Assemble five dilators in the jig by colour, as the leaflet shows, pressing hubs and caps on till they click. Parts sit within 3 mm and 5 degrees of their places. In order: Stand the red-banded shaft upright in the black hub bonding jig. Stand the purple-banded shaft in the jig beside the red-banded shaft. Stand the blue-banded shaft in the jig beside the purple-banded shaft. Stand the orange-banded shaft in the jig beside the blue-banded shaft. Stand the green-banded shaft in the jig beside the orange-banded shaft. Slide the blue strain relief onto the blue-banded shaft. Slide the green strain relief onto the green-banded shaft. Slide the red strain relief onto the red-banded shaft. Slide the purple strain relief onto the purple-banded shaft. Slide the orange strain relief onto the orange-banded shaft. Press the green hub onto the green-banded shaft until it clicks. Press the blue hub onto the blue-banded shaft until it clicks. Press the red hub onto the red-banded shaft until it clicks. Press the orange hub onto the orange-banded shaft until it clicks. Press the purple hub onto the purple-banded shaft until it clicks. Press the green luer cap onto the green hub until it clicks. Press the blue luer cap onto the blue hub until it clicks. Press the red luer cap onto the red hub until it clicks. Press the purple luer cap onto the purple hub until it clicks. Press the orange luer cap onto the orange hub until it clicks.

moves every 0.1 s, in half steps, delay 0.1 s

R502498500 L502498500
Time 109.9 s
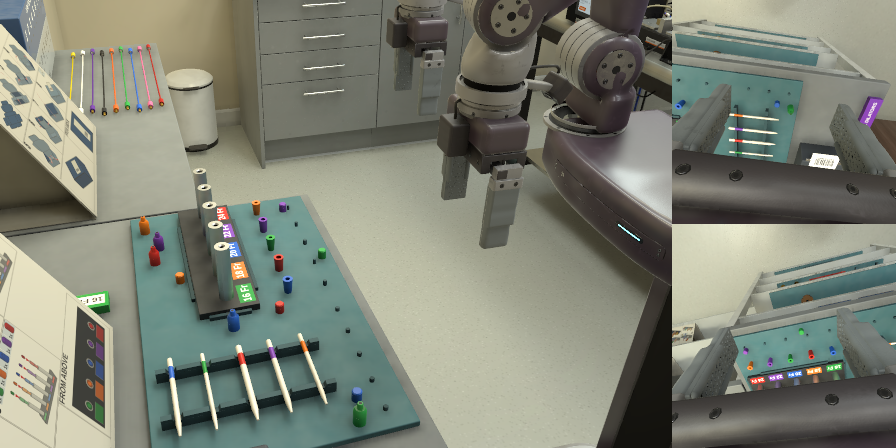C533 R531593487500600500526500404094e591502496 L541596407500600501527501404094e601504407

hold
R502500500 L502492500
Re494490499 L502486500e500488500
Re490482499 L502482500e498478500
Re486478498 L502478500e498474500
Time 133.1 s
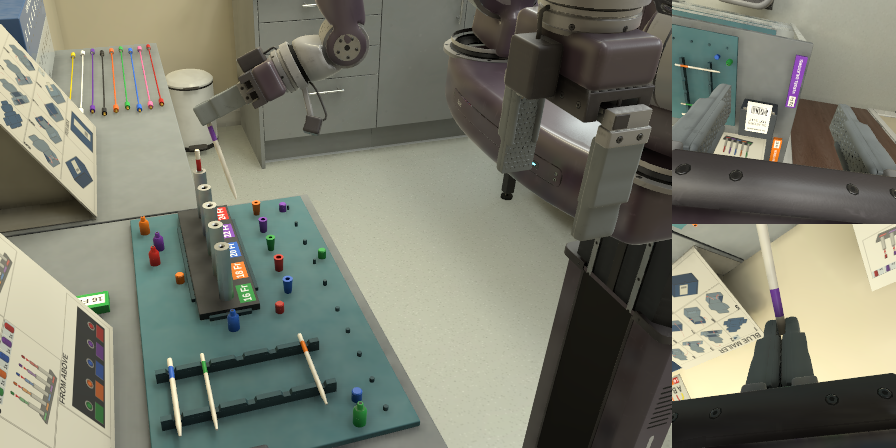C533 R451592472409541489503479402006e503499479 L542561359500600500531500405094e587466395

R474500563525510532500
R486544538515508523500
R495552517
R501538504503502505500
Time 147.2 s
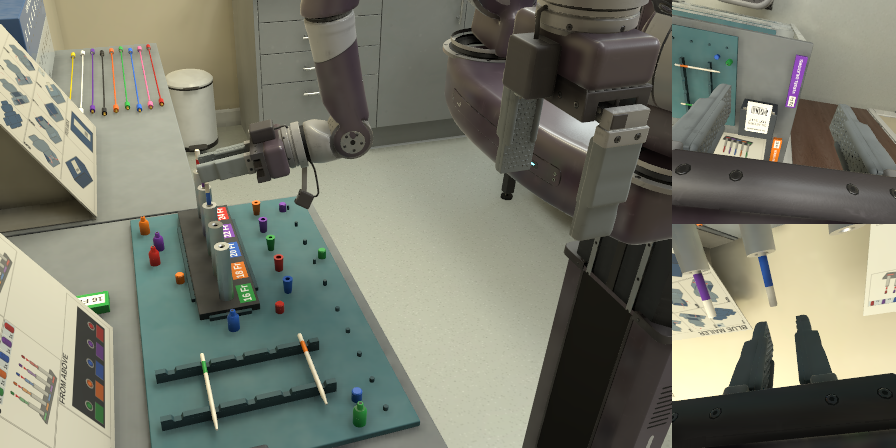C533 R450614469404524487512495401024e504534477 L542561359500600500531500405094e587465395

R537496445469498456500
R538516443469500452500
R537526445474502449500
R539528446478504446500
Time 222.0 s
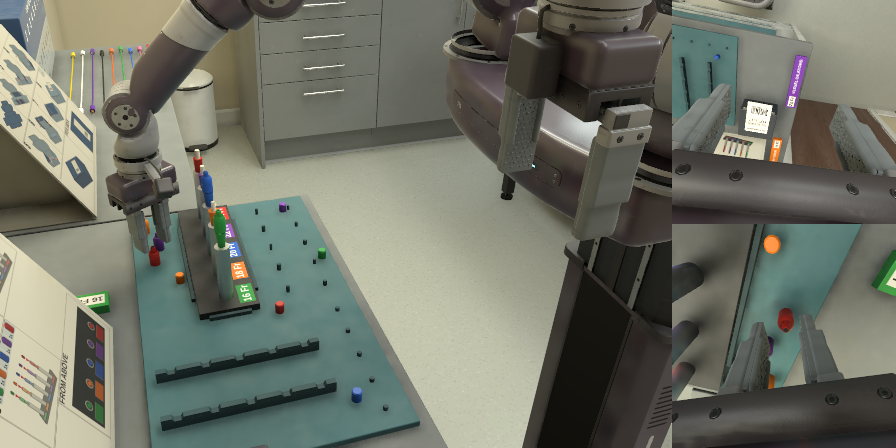C533 R429650467501600500432500426031e481546474 L543561359500600500531500405094e587465395

R502536500
R502520500
hold
hold
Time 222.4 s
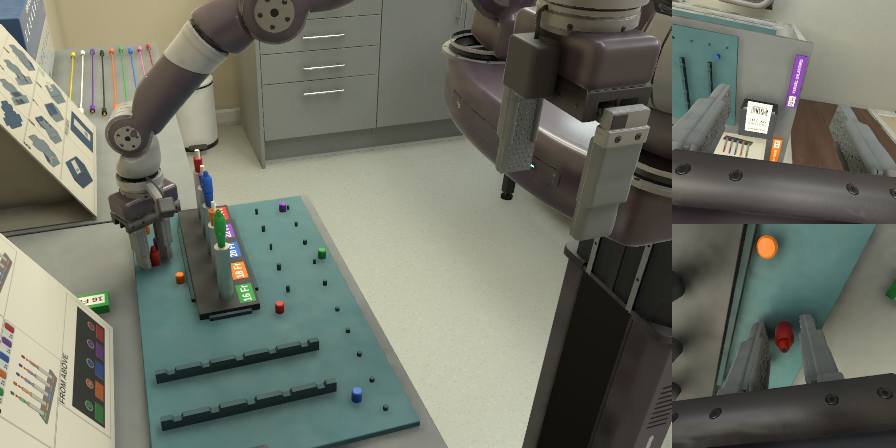C533 R428657466501600500432500426031e481554474 L542561359500600500531500405094e587465395

hold
hold
hold
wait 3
R500498500500498500469
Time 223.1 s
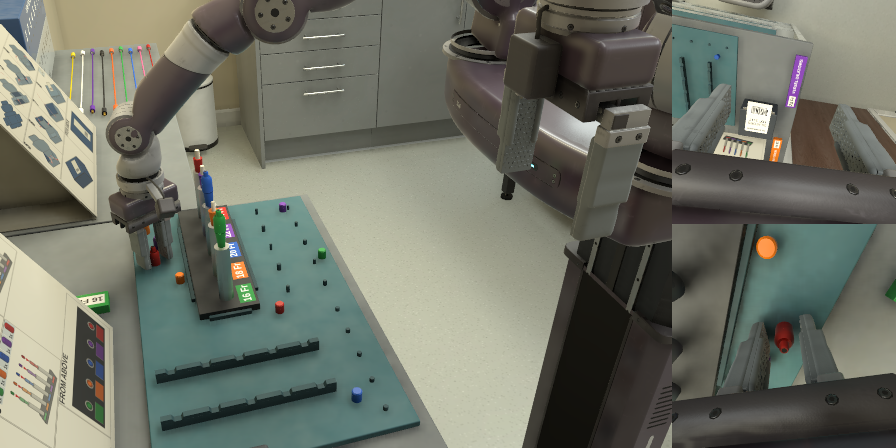C533 R428656466501600500432500426031e481554474 L542561359500600500531500405094e587465395

hold
R502498500
hold
R504478503500498502500
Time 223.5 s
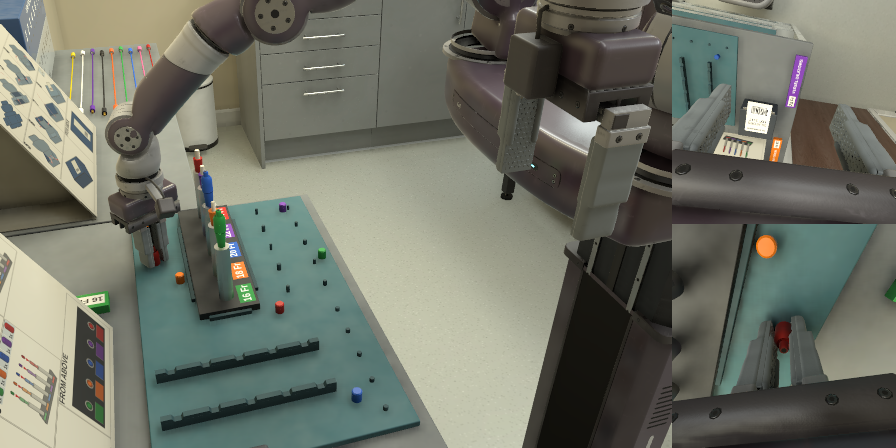C533 R428656466501600500433500426016e481554474 L542561359500600500531500405094e587465395

R505446505500494502500
R510420516500488500500
R517408531500484498500
R526412549500482498500
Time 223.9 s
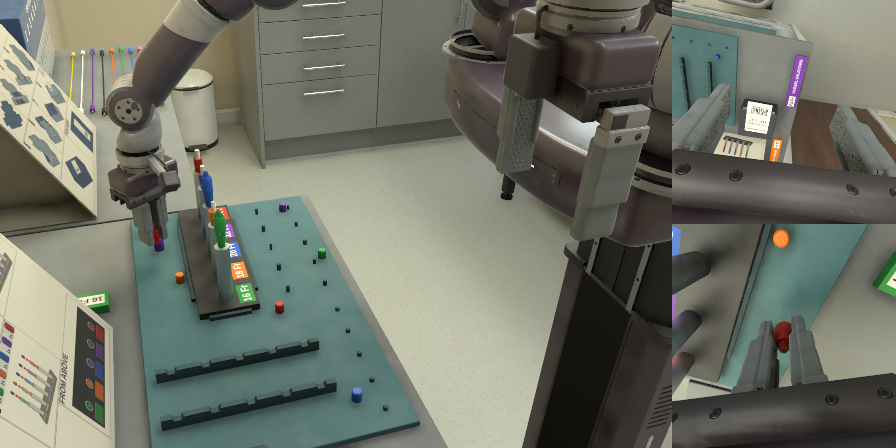C533 R429644469499600500438499422016e481543475 L542561359500600500531500405094e587465395

R532420564500482498500
R533428570501482496500
R535430573503482496500
R537430573502482498500
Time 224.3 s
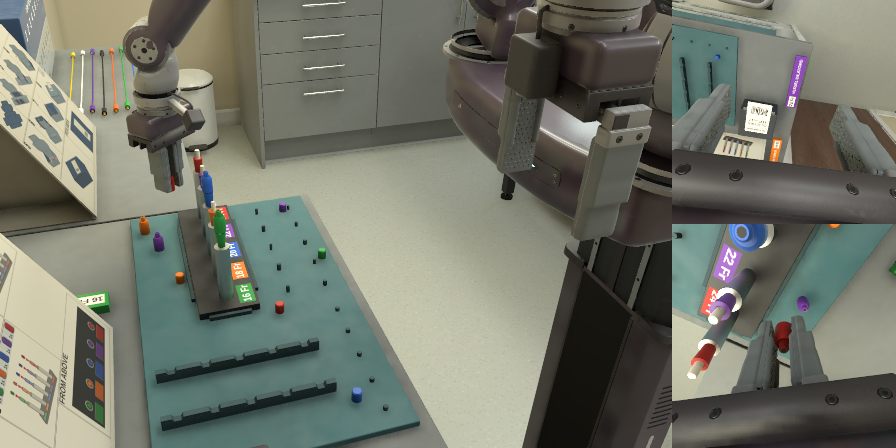C533 R435628482500600499449499414016e485524483 L542561359500600500531500405094e587465395

R535430573500482498500
R532446562500484498500
R524474549500486498500
R515496531502488498500
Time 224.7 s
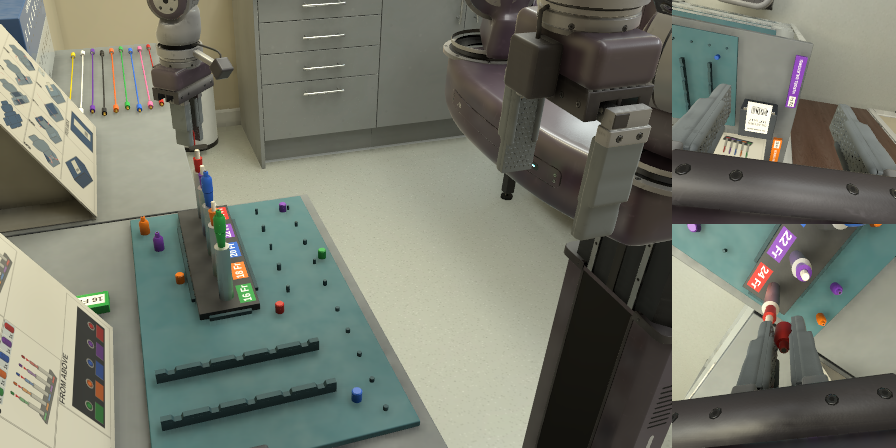C533 R441615496499600500460499408016e492510491 L543561359500600500531500405094e587465395

R508502513
hold
hold
hold
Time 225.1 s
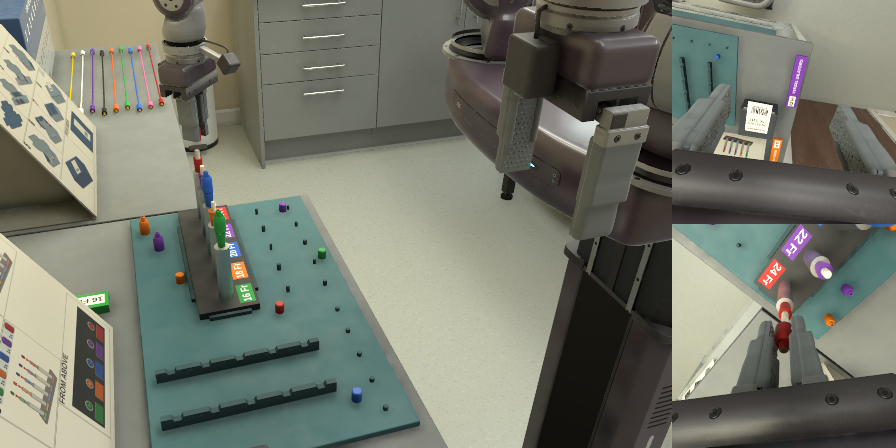C533 R443616499500600500464501407016e493510493 L542561359500600500531500405094e587465395

hold
R502512500
R500526500
R500528500
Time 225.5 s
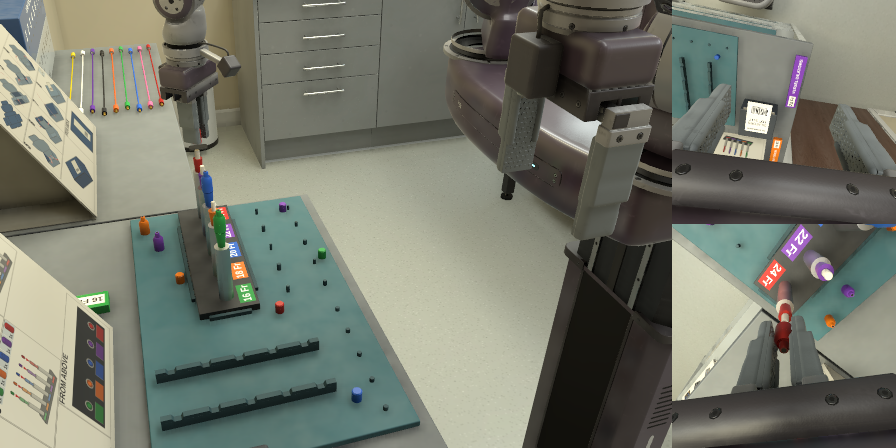C533 R443618499500600500464501407016e492511493 L543561359500600500531500405094e587465395

R502522500
R502512500
hold
hold
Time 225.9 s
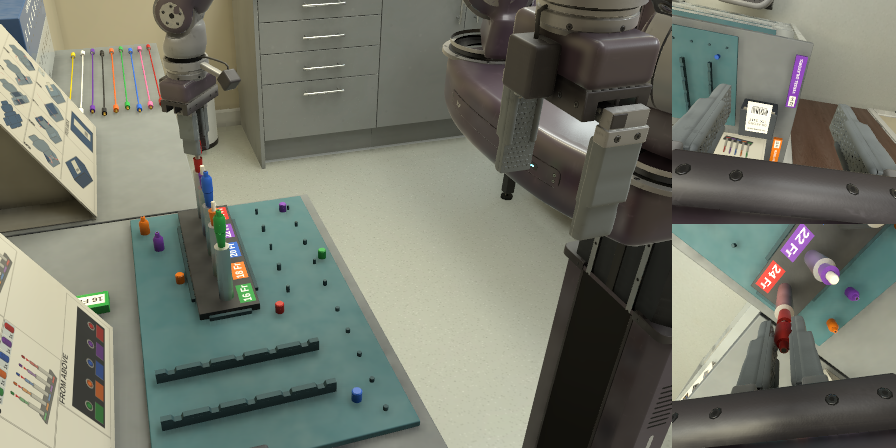C533 R442622499500600500464501407016e491514493 L542561359500600500531500405094e587465395

hold
R502504498
R502512500
R502516500
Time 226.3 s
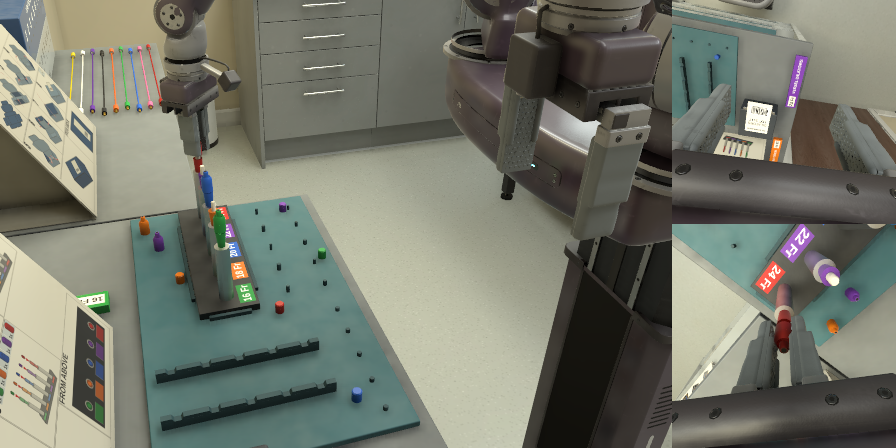C533 R442623499500600500464501407016e490515493 L542561359500600500531500405094e587465395

R502516500
R504518501
R504520501
R504520501
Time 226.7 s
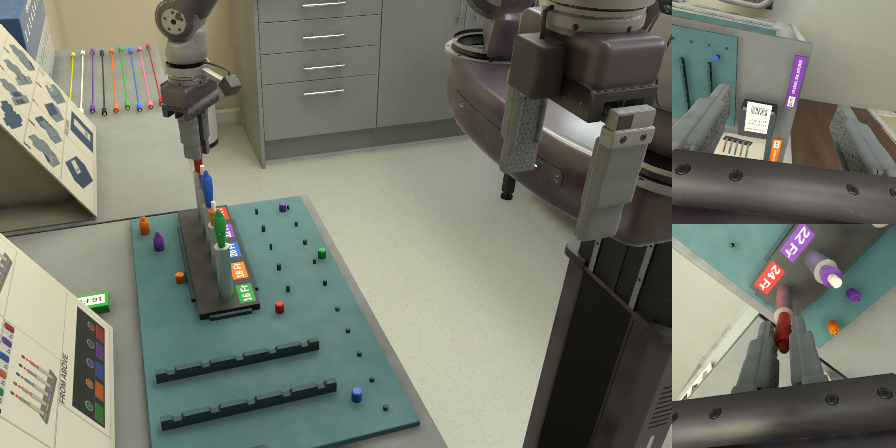C533 R442624499499600501464500407016e490516493 L543561358500600500531500405094e587465395

R504516501
R504502501
R504486501
R504478501
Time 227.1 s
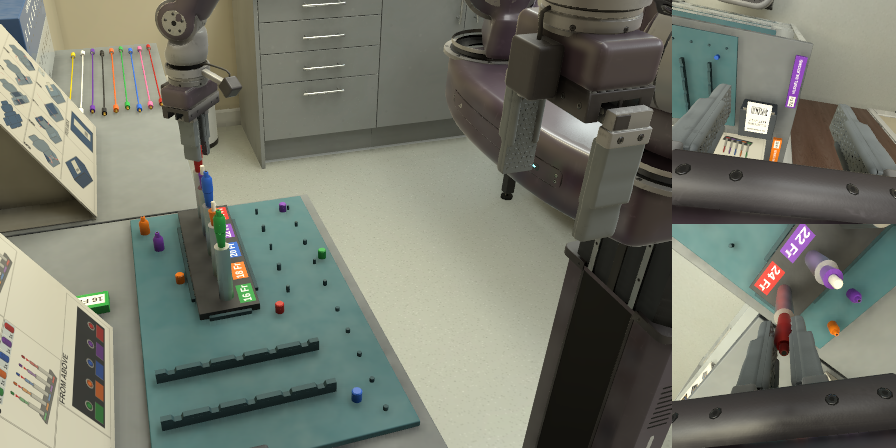C533 R442625499500600500464500407016e490516493 L542562359500600500531500405094e587465395

R504476499
R504484499
hold
hold
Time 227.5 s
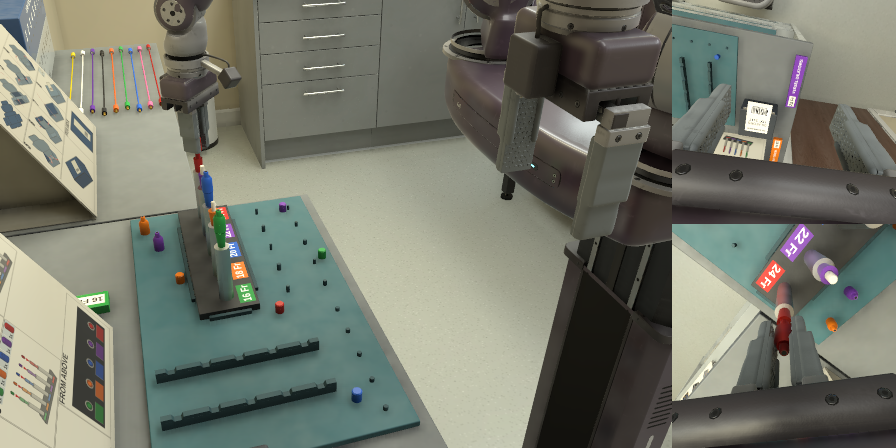C533 R442621499500600500464500407016e491513493 L542561359500600500531500405094e587466395

hold
R502512500
R504522501
R504516501
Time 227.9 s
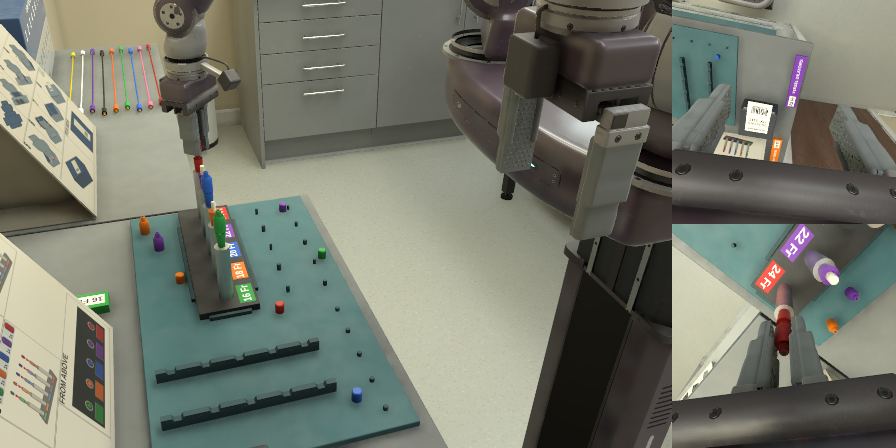C533 R442623499500600500464500407016e490514493 L542561359500600500531500405094e587465395

hold
hold
hold
hold
R502498500500500500515
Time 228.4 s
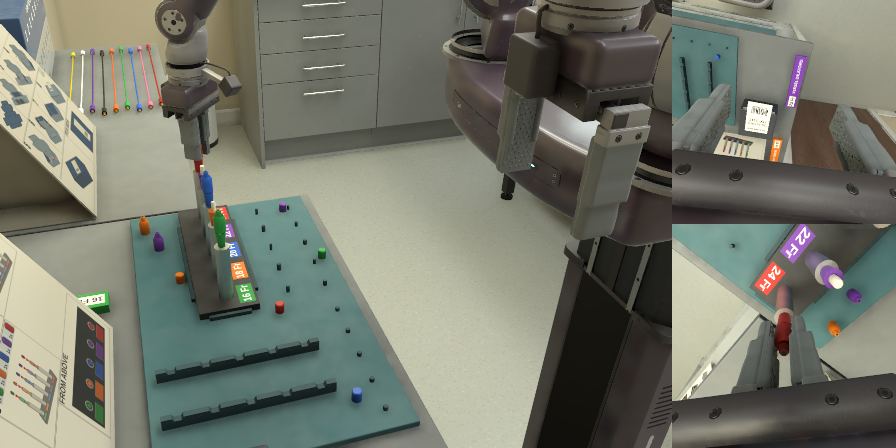C533 R442624499500600500464500407016e490516493 L542561359500600500531500405094e587465395

hold
hold
R502498498
R502492498
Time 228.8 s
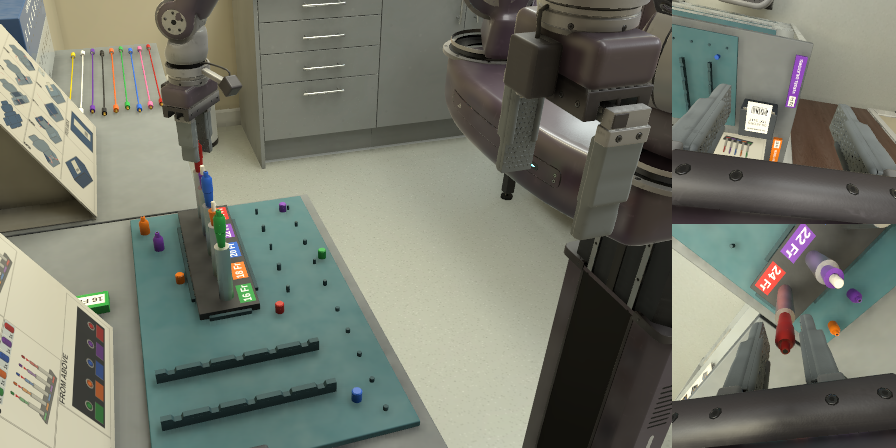C533 R442624500500600500464500407031e490516493 L542561359500600500531500405094e587465395

R498466498
R490440496500500502500
R464448484501502504500
R436472471503502507500
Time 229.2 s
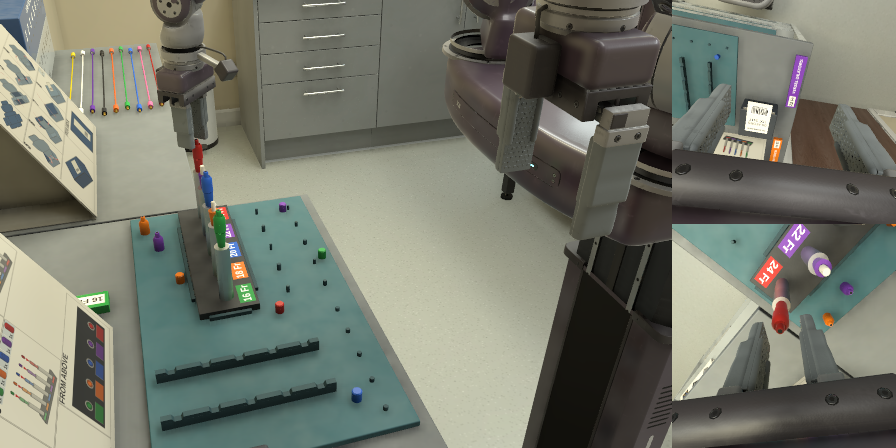C533 R440616499499600500464500407031e491512493 L542561359500600500531500405094e587465395

R422508467503500507500
R420538467
R433564473501500504500
R451580480503502507500
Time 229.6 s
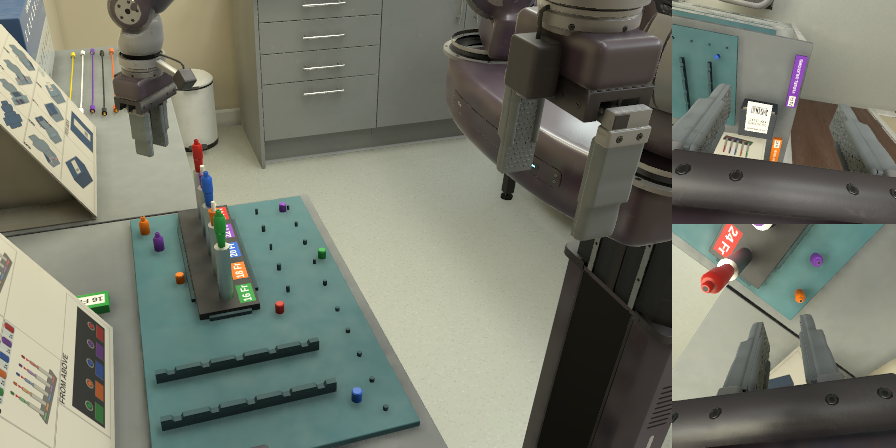C533 R424620492496600502463501407031e485521488 L542561359500600500531500405094e587465395

R471590489503502509500
R488592496501500508500
R498584500501500506500
R500566500501500506500
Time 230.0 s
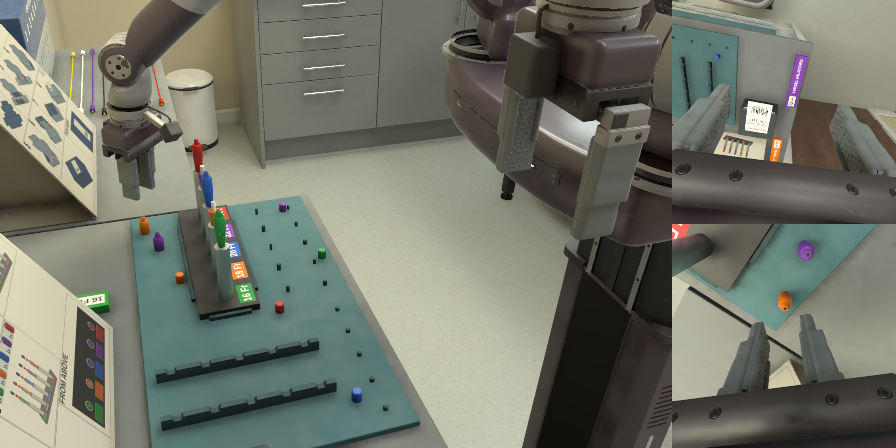C533 R418639489493600504462501407031e480540486 L542561359500600500531500405094e587465395

R502538500
hold
R502500500
hold
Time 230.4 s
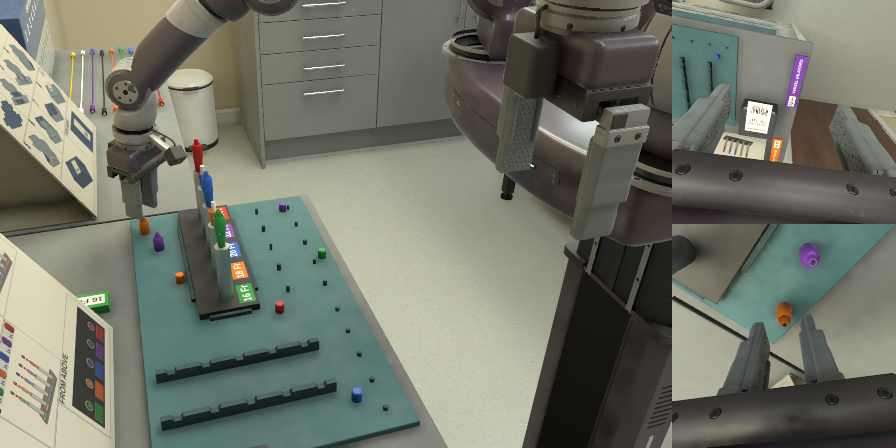C533 R418646489491599504462500407031e480548486 L542561359500600500531500405094e587465395

R502502500
R502518500
R502536500
R502542500
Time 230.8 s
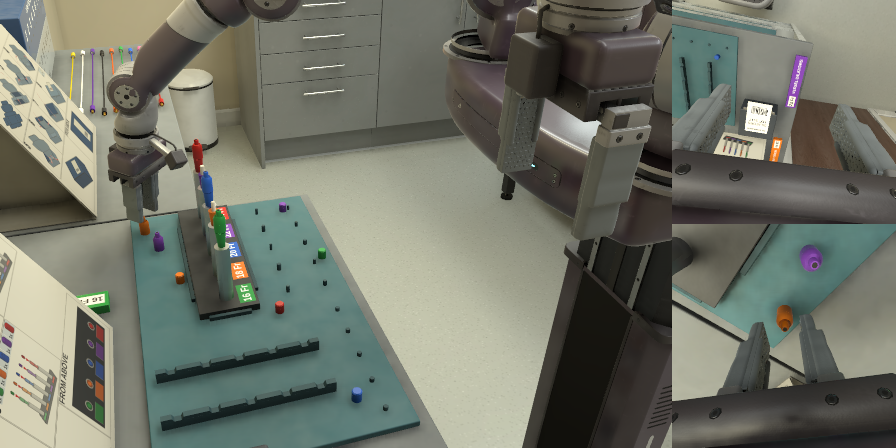C533 R418650489491599504462500407031e480550486 L542561359500600500531500405094e587465395

R502538498
R502522498
hold
hold
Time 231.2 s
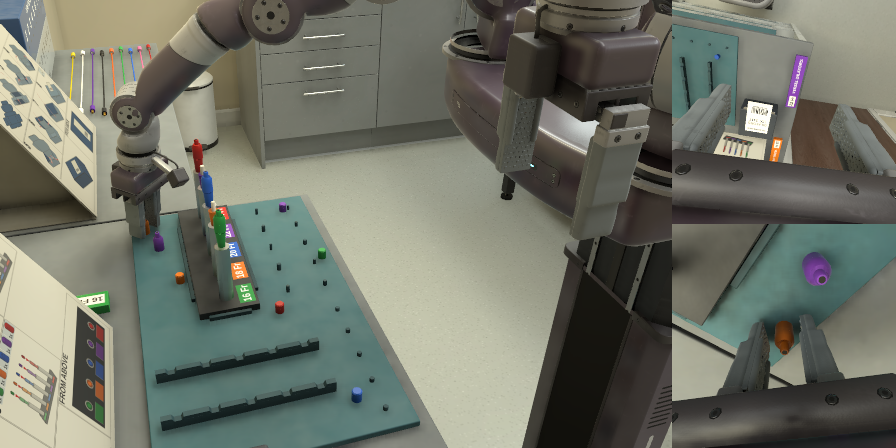C533 R418656489491599504462500407031e480558486 L542561359500600500531500405094e587465395

hold
hold
R502498500500500500469
hold
hold
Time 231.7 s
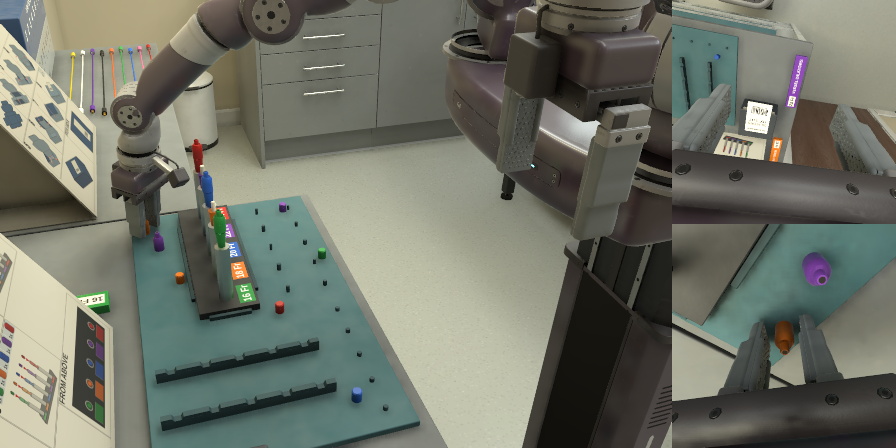C533 R418656489491599504462500407016e480558486 L542561359500600500531500405094e587465395

hold
R504476499500498500500
R507440497500494500500
R514410488500490500500
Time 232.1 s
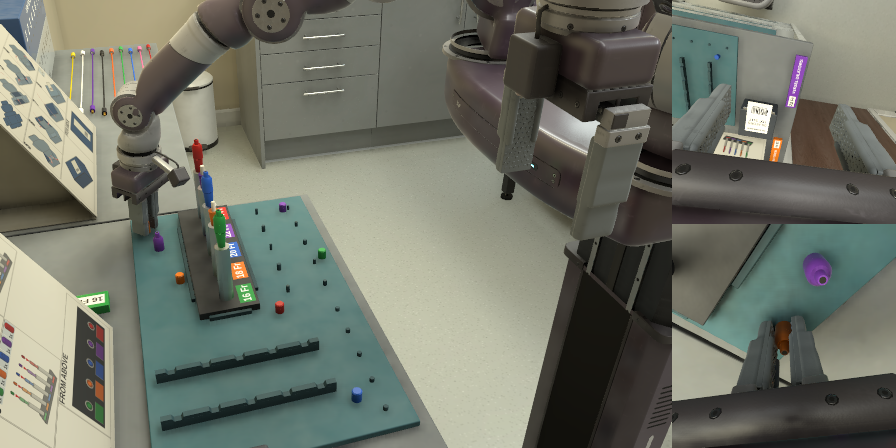C533 R418655489490599504463500407016e480556486 L542561359500600500531500405094e587465395

R530400477500486498500
R542398466500486498500
R551402458500484498500
R556408452498484498500
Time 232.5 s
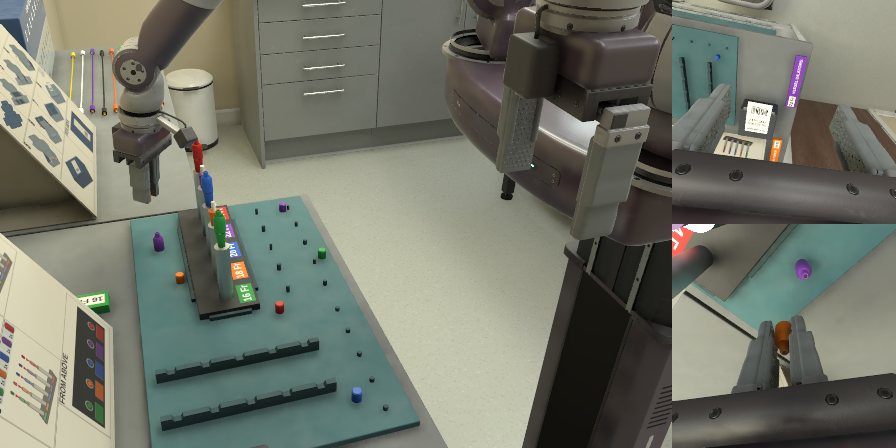C533 R423635485489599503471500404016e483532484 L542561359500600500531500405094e587465395

R559412451498484498500
R565422448501484496500e551420474
R575438439501484496500e554432468
R582458432498484498500e552444466
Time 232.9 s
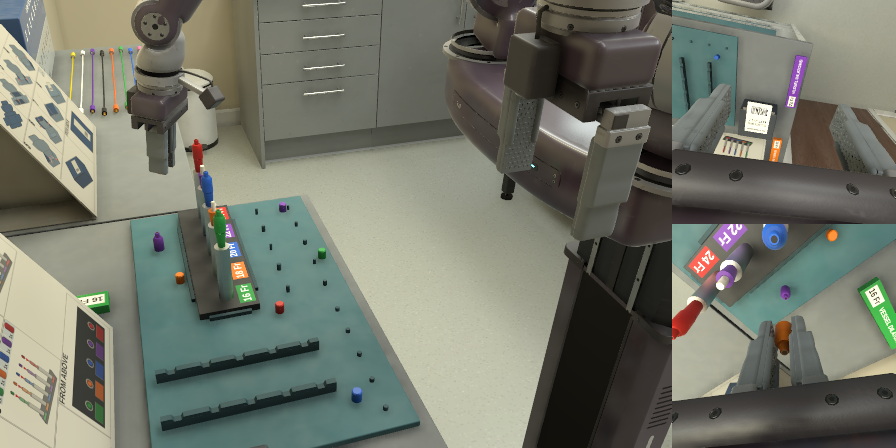C533 R435617475489599502483500401016e492511478 L542561359500600500531500405094e587466395

R587478427498484498500e549456463
R577502436500486498500
R558520453500488498500
R537524472498490498500
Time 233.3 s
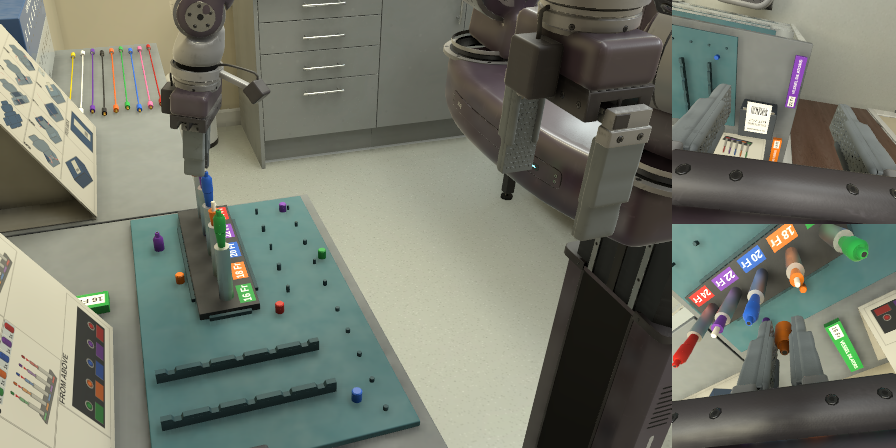C533 R452612460489599501494501400016e503502471 L543561359500600500531500405094e587466395

R516512488
hold
hold
hold
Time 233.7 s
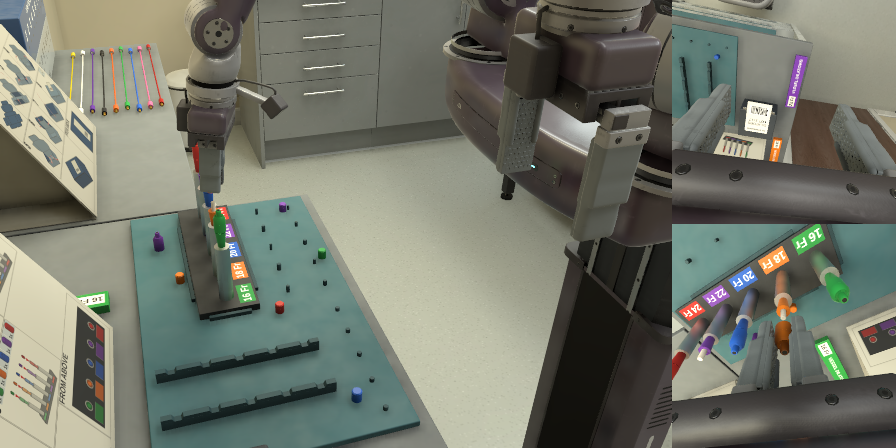C533 R457615456490600500498500400016e503503469 L542561359500600500531500405094e587466395

R502514500
R500528500
R500530502
R500522502
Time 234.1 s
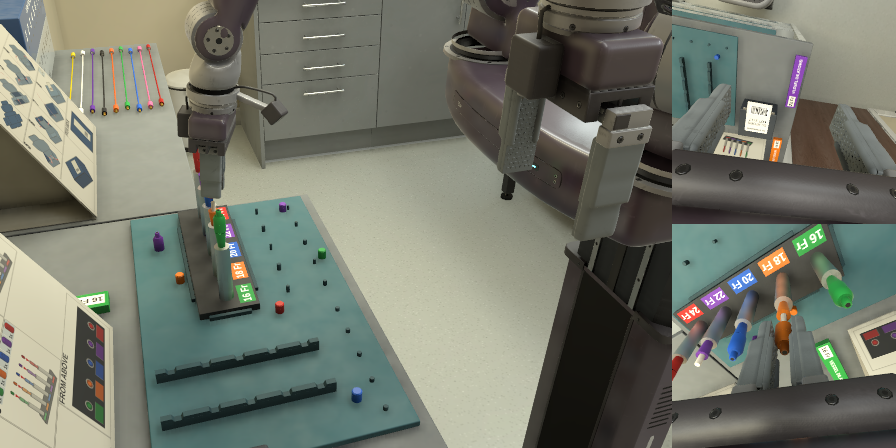C533 R457619456490600500498500400016e502505468 L543561359500600500531500405094e587466395

R502512502
hold
hold
R502498500
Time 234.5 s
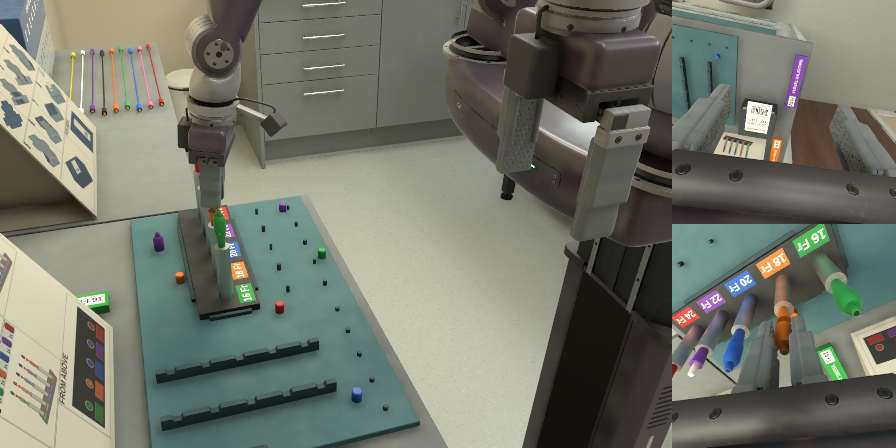C533 R456622456490600500498500400016e501507468 L542561359500600500531500405094e587466395

R502500500
R502506500
R504512501
R504514501
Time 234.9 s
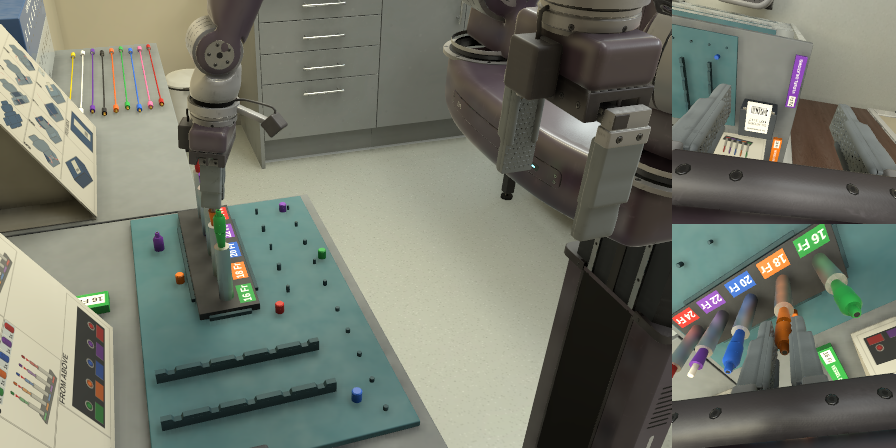C533 R456623456490600500498500400016e500508468 L542561359500600500531500405094e587466395

R502514500
R502518502
R504522503
R504520503
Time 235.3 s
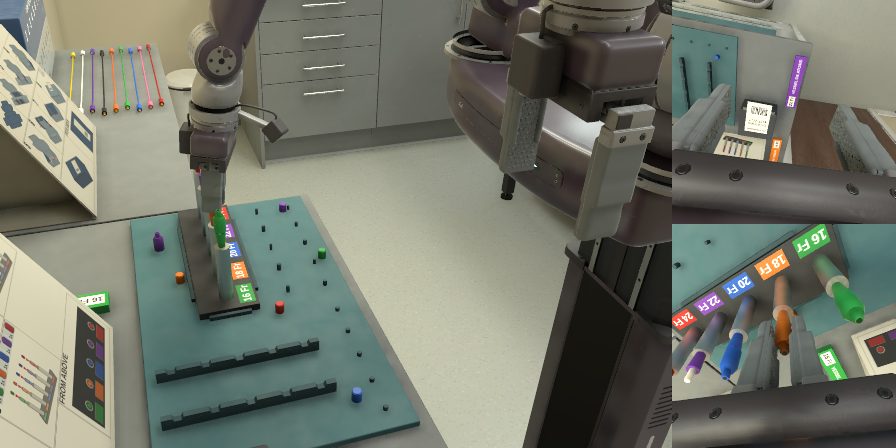C533 R456624456489599500498500400016e500509468 L543561359500600500531500405094e587465395

R504514503
R504500503
R504488503
R502478502
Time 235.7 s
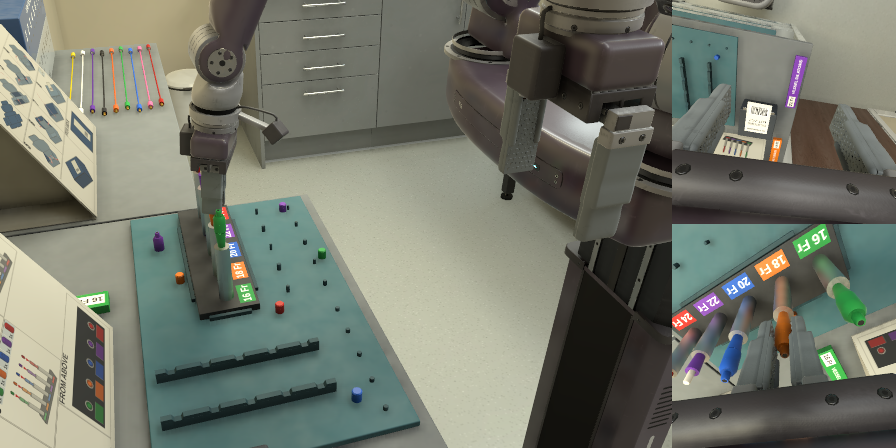C533 R456624456489599500498500400016e500509468 L543562359500600500531500405094e587466395

R504476501
R504484501
hold
hold
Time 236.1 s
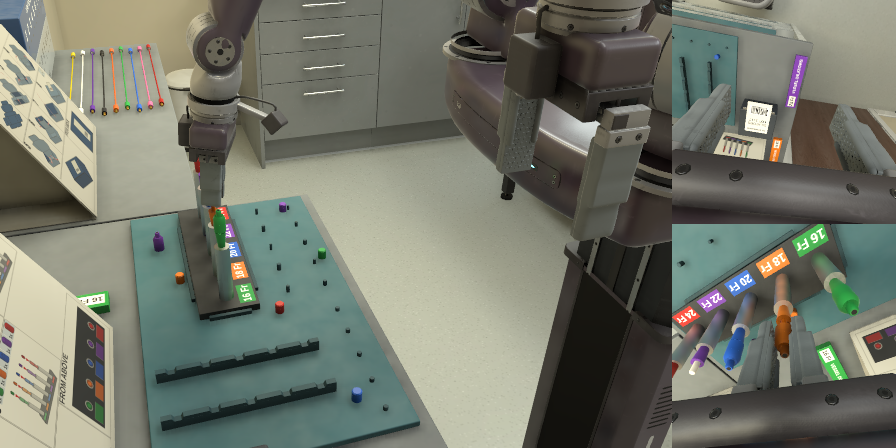C533 R456621456490599500498500400016e501506468 L542561359500600500531500405094e587466395

hold
hold
hold
R504500503
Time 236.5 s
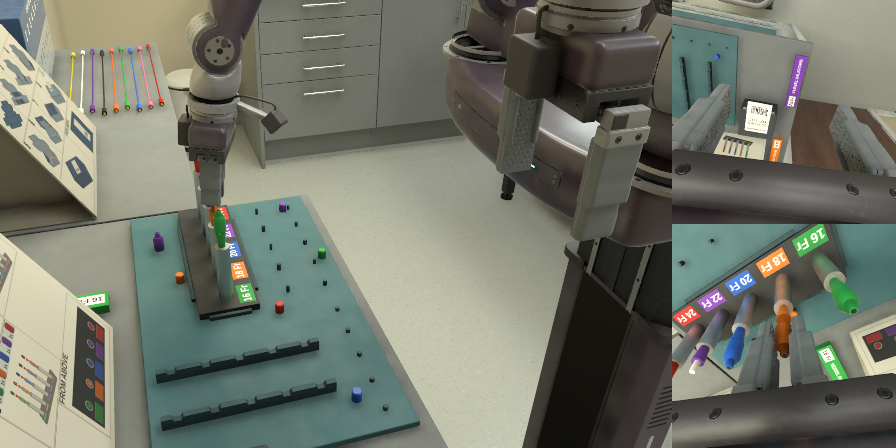C533 R456621456490599500498500400016e501506468 L542561359500600500531500405094e587466395

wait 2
R504498501
hold
R504500501
R504512503
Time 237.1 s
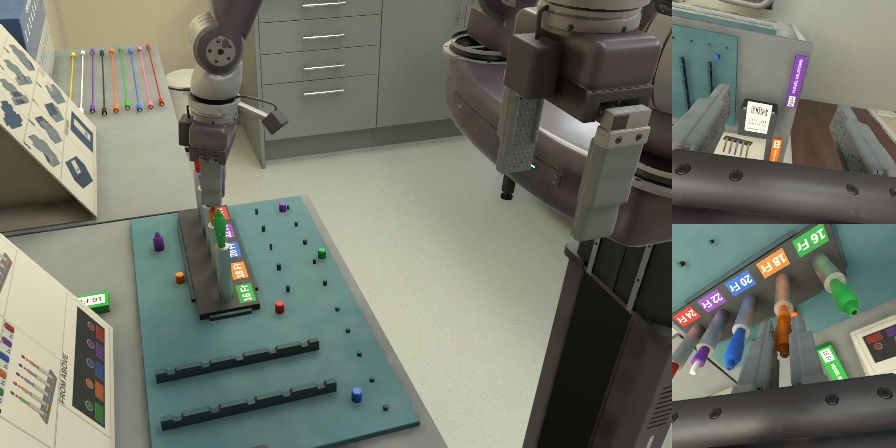C533 R456621456490599500498500400016e501506468 L542561359500600500531500405094e587466395

R502522502
R502516500
hold
hold
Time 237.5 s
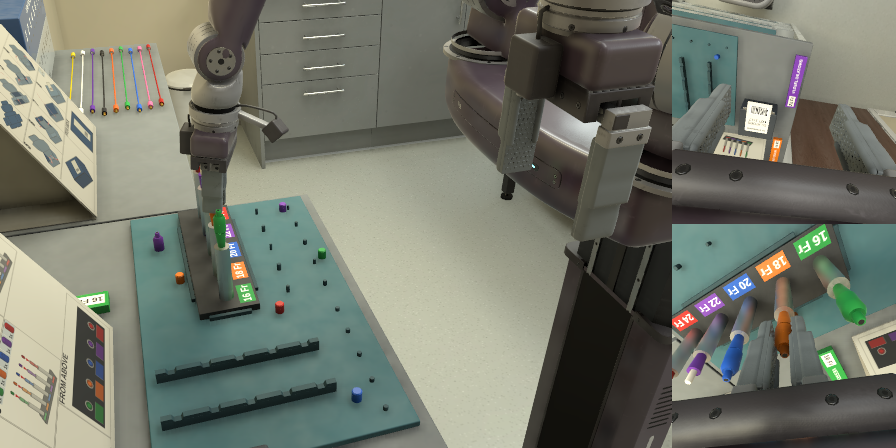C533 R457624456490599500498500400016e500509468 L542561359500600500531500405094e587466395

hold
R502498502
R502498502500500500510
hold
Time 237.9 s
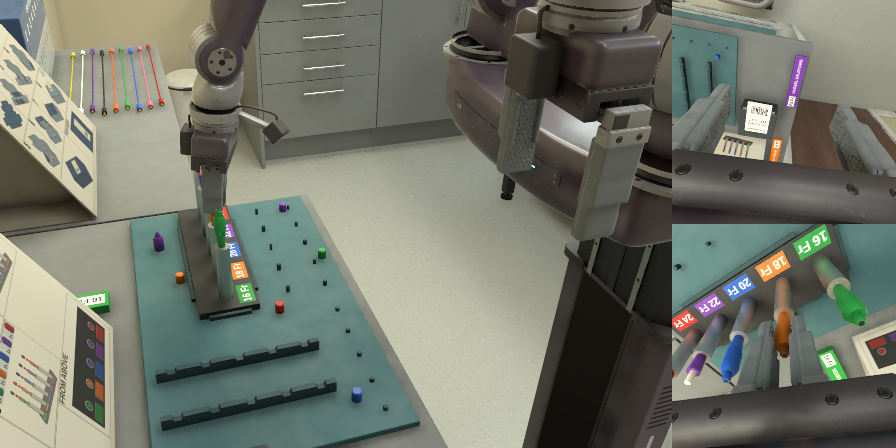C533 R457624456490599500498500400016e500509468 L542561359500600500531500405094e587466395

hold
hold
R500480502500504500500
R499450504500510498500
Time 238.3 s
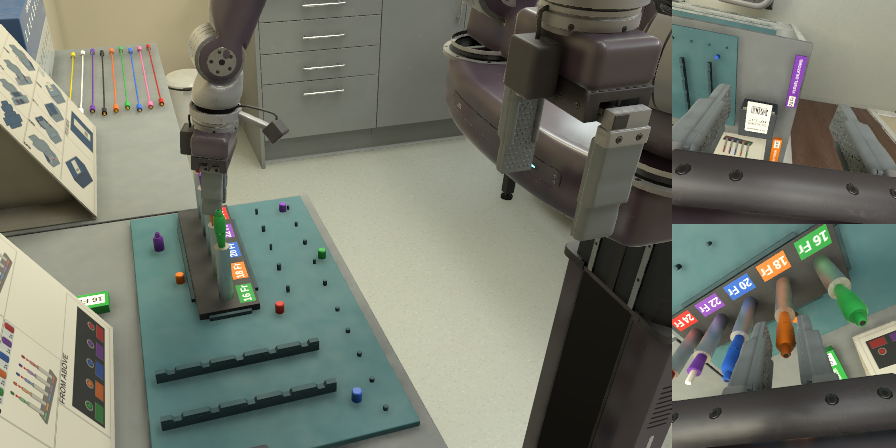C533 R457624457490599500498500400026e500509468 L542561359500600500531500405094e587466395

R486434512498516498500
R465434527499522496500
R445458542499526494500
R433498550499526494500
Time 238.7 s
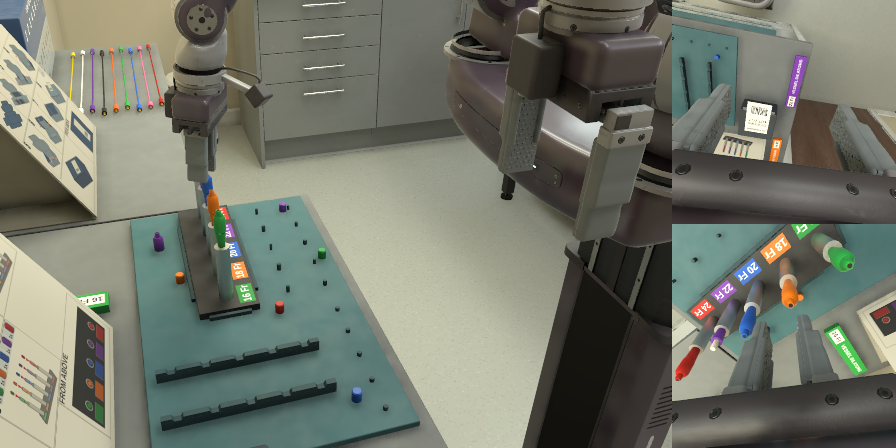C533 R451611460492600501484499401026e502502471 L543561358500600500531500405094e587466395

R433536550499526496500
R443562541499524496500
R452576535501522496500
R461582530500522498500
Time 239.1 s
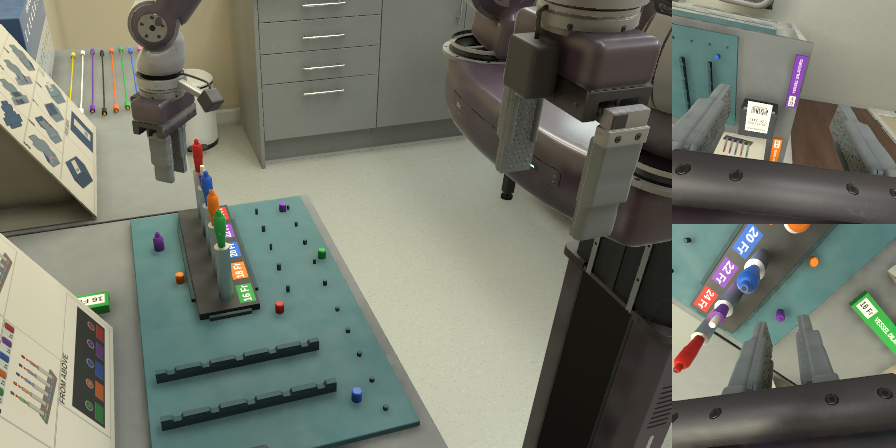C533 R437620470497600500466499406026e492513476 L542561359500600500531500405094e587466395

R465584529500522500500
R465586529500522500500
R472580522498518500500
R482570513498514500500
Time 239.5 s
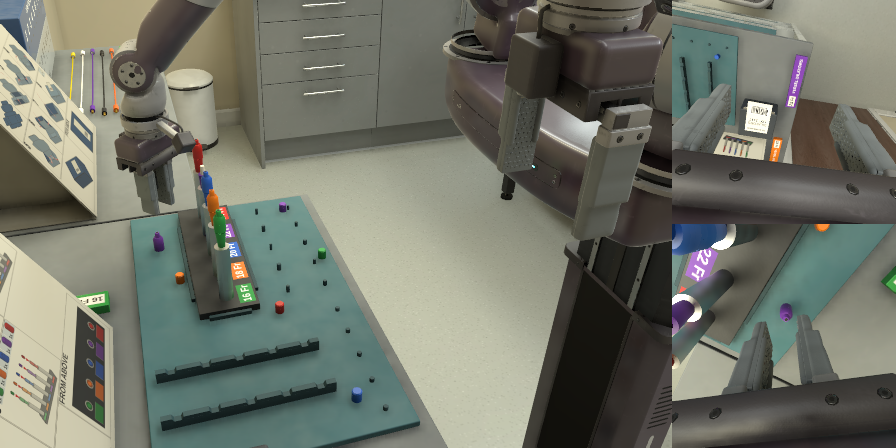C533 R429638476500600500452500412026e483533479 L542561359500600500531500405094e587466395

R491550507500510500500
R500522502
hold
hold
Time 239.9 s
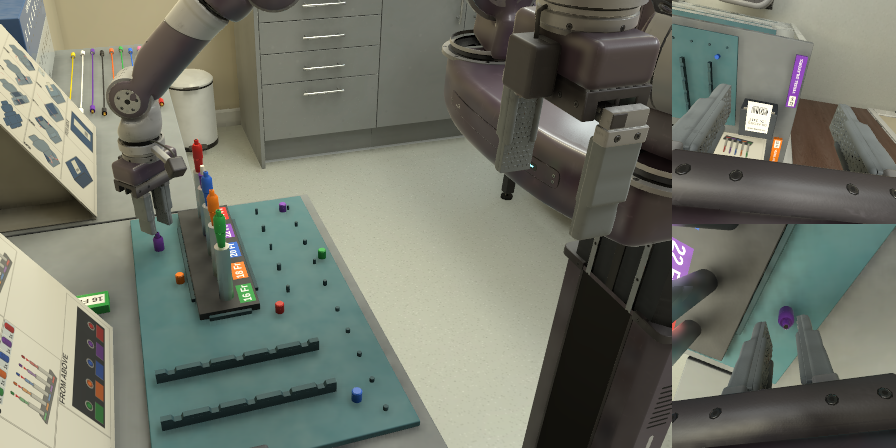C533 R427647477501600500447501415026e481545480 L542561359500600500531500405094e587466395

hold
R502500500
hold
R500500500
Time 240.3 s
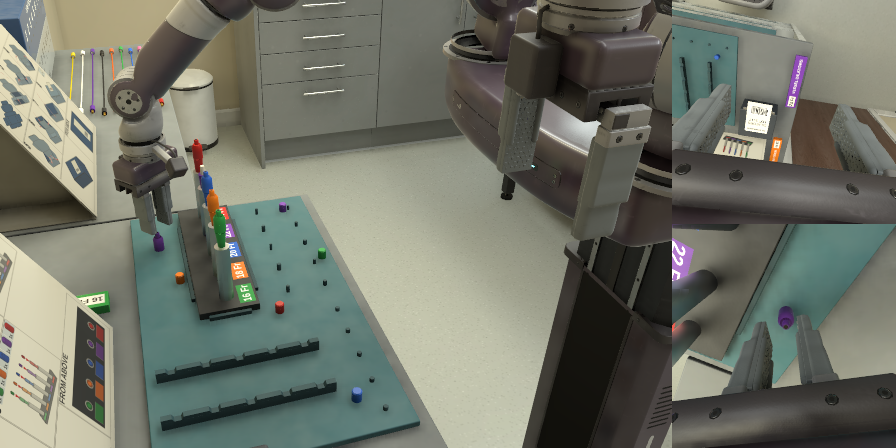C533 R428647477501600500447500415026e481545480 L542561359500600500531500405094e587466395

hold
hold
hold
R502518498
R502538498
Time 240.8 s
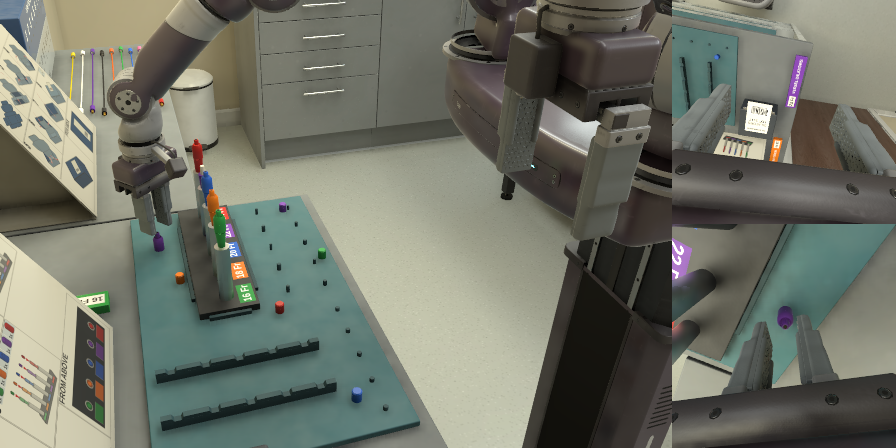C533 R427647477501600500447500415026e481545480 L542561359500600500531500405094e587466395

R502544498
R502536500
R502520500
hold
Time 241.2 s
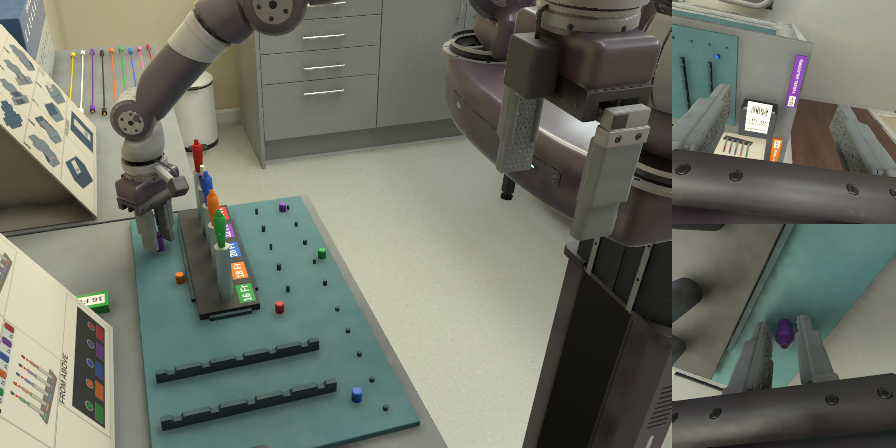C533 R427656477501600500447501415026e481554480 L542561359500600500531500405094e587466395

hold
hold
hold
hold
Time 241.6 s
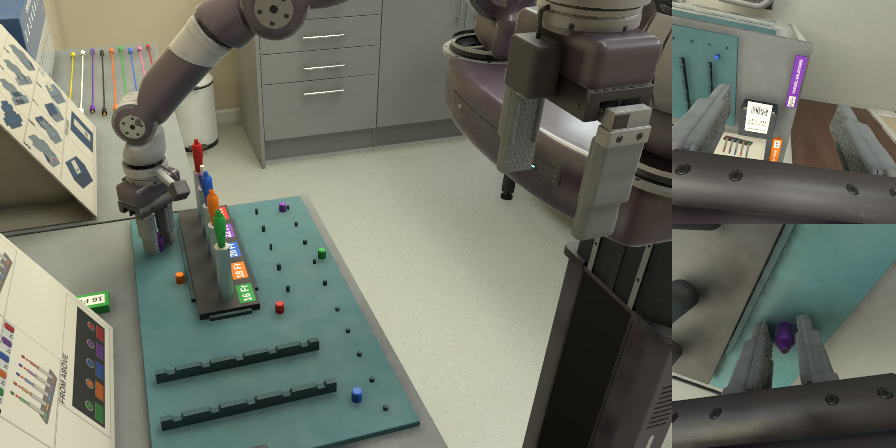C533 R427657477501600500447500415026e481554480 L542561359500600500531500405094e587466395

hold
R502496500
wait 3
R502498498500500500474
hold
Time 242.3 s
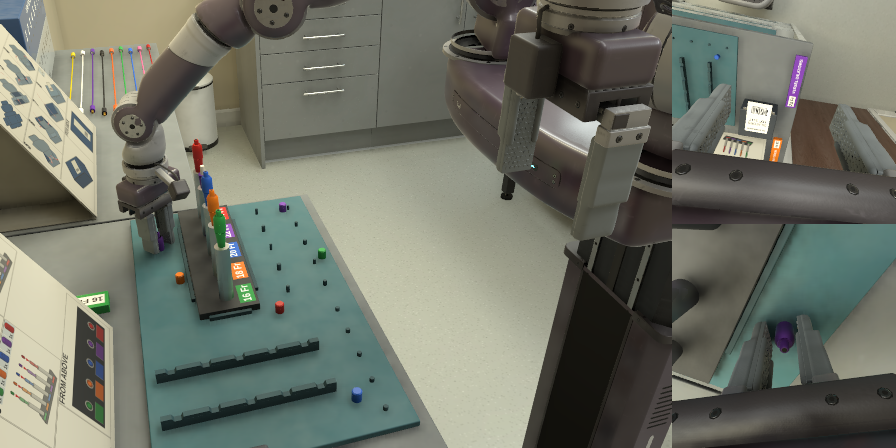C533 R427656477501600500447500415026e481554480 L542561359500600500531500405094e587466395

R502498500
hold
R502480500500498502500
R502448500500494502500
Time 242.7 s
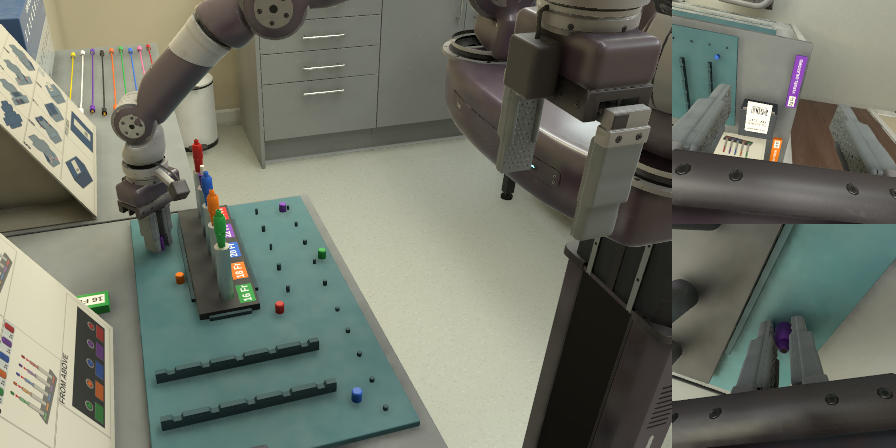C533 R427656477501600500447500415016e481554480 L542561359500600500531500405094e587466395

R502420500500488500500
R504406501500484498500
R506400501500482498500
R510400502500482498500
